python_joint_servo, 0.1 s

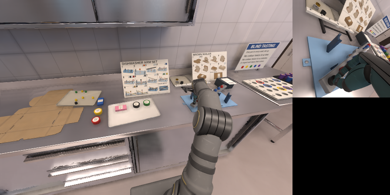R joints 37 30 8 74 -26 44 36, 535 -320 82, 0 0 -100, 59 -80 0, 0, tips 13 33 104, 14 42 104, 5 37 55. Torso joints 463. Base. Camera 24 141 565, 78 -16 -61, -20 -98 0
arm.servo_j([0.641, 0.524, 0.144, 1.291, -0.451, 0.765, 0.634])
arm.gripper.move(0.000)
arm.move_thumb(0.013, 0.033, 0.104)
arm.move_index(0.014, 0.042, 0.104)
arm.move_middle(0.005, 0.037, 0.055)
torso.move(0.463)
base.move(0.000, 0.000, 0.000)

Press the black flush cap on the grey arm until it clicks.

arm.servo_j([0.592, 0.464, 0.138, 1.345, -0.470, 0.787, 0.686])
arm.move_index(0.013, 0.046, 0.105)
arm.move_middle(0.005, 0.037, 0.057)
